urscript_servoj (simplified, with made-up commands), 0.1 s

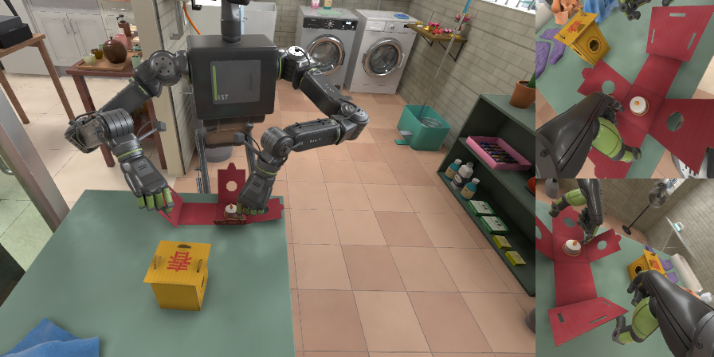R joints 29 55 -15 120 64 -81 1, 454 -273 84, 8 -5 -100, 83 56 3, 29, tips 16 16 107, 16 77 107, 6 43 74, -10 40 66, -21 39 60. L joints 74 20 -79 93 74 -74 31, 445 -32 29, -33 7 -94, -68 67 29, 52, tips 15 -1 125, 15 -93 125, 6 -44 75, -10 -40 66, -21 -39 60. Torso joints 333. Base. Camera 1010 -164 619, -73 24 -64, 26 96 6
right: servoj([0.5045, 0.9603, -0.2574, 2.0945, 1.1114, -1.4180, 0.0183])
right: rq_move(177)
right: set_thumb([0.016, 0.016, 0.107])
right: set_index([0.016, 0.077, 0.107])
right: set_middle([0.006, 0.043, 0.074])
right: set_ring([-0.010, 0.040, 0.066])
right: set_little([-0.021, 0.039, 0.060])
left: servoj([1.2950, 0.3413, -1.3720, 1.6235, 1.2887, -1.2952, 0.5487])
left: rq_move(117)
left: set_thumb([0.015, -0.001, 0.125])
left: set_index([0.015, -0.093, 0.125])
left: set_middle([0.006, -0.044, 0.075])
left: set_ring([-0.010, -0.040, 0.066])
left: set_little([-0.021, -0.039, 0.060])
set_torso([0.333])
set_base([0.000, 0.000, 0.0000])

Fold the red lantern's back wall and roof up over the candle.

right: servoj([0.6129, 0.9107, -0.3521, 2.1095, 1.0417, -1.5109, 0.0654])
right: rq_move(179)
right: set_index([0.017, 0.078, 0.107])
right: set_little([-0.021, 0.039, 0.059])
left: servoj([1.2916, 0.3368, -1.3773, 1.6139, 1.2948, -1.3013, 0.5440])
left: rq_move(113)
left: set_thumb([0.015, -0.001, 0.124])
left: set_index([0.015, -0.095, 0.125])
left: set_ring([-0.010, -0.041, 0.066])
set_base([0.000, 0.000, 0.0001])
